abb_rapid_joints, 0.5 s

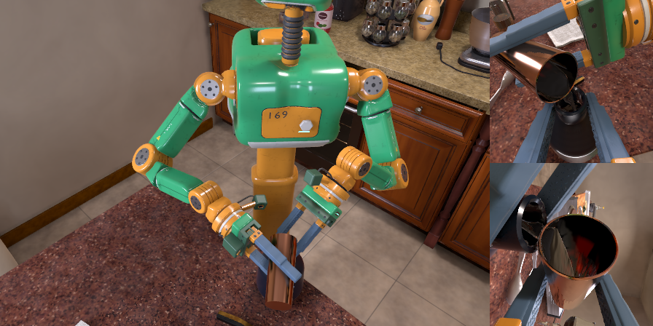R joints 29 44 -41 114 -134 27 -80, 477 -38 1091, 70 67 -24, 21 13 97, 48. L joints 30 18 -37 126 -141 79 4, 392 -42 1061, 47 -65 -60, -82 -58 -1, 37. Torso joints 892. Camera 846 -128 1695, -75 2 -66, 3 100 0
T_ROB_R: MoveAbsJ [29.0,44.2,-40.5,114.3,-133.8,27.1,-80.2], vmax, fine, tool0;
T_ROB_R: g_MoveTo 48.4;
T_ROB_L: MoveAbsJ [30.3,18.4,-36.9,125.6,-140.7,79.4,4.4], vmax, fine, tool0;
T_ROB_L: g_MoveTo 37.0;
Set_torso [891.6];

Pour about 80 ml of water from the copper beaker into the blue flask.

T_ROB_R: MoveAbsJ [28.4,44.2,-40.2,114.7,-135.1,26.7,-80.5], vmax, fine, tool0;
T_ROB_R: g_MoveTo 38.4;
T_ROB_L: MoveAbsJ [30.6,18.3,-37.0,125.3,-140.6,79.8,4.5], vmax, fine, tool0;
T_ROB_L: g_MoveTo 27.3;
